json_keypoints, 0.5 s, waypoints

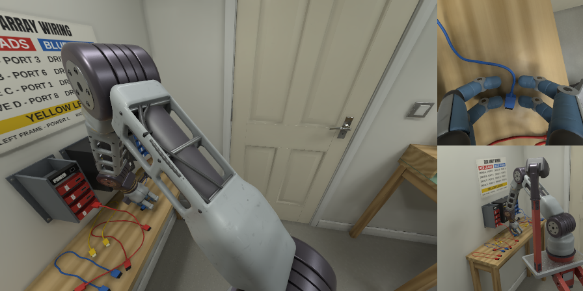R 845 70 829, 14 -27 -95, -89 -47 0, 25, tips 19 -21 131, 18 20 131, -18 21 130, -18 -20 130. Base. Camera 277 132 1414, 65 -56 -51, -65 -76 0
{"arm": {"points": [827.9, 102.2, 943.0, 864.4, 80.0, 828.6, 824.7, 59.1, 828.8], "thumb": [18.6, -20.7, 130.6], "index": [18.4, 20.2, 130.6], "middle": [-18.4, 20.6, 130.4], "ring": [-18.4, -20.3, 130.4]}, "base": [0.0, 0.0, 0.000]}

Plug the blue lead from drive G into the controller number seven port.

{"arm": {"points": [827.9, 102.2, 943.0, 857.3, 76.3, 828.7, 831.9, 62.9, 828.8], "thumb": [18.6, -13.5, 130.6], "index": [18.4, 11.0, 130.7], "middle": [-18.4, 11.8, 130.4], "ring": [-18.4, -11.5, 130.5]}}
